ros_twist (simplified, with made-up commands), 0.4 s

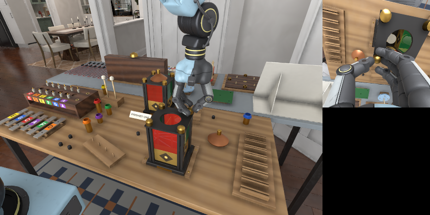R 541 -311 215, 1 2 -100, 1 100 2, 16, tips 0 -17 173, 30 7 174, 0 23 179, -30 8 174. Base. Camera 11 -362 541, 81 25 -53, 27 -96 -4

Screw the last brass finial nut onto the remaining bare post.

twist: {linear: {x: 0.000, y: 0.000, z: 0.001}, angular: {x: 0.02, y: 0.01, z: -1.72}}
gripper: {position: 0.002}
thumb: {thumb_x: 0.000, thumb_y: -0.029, thumb_z: 0.013}
index: {index_x: 0.000, index_y: 0.014, index_z: 0.005}
middle: {middle_x: 0.000, middle_y: 0.020, middle_z: 0.007}
ring: {ring_x: 0.000, ring_y: 0.015, ring_z: 0.004}
cmd_vel: {linear: {x: 0.000, y: 0.000}, angular: {z: 0.000}}
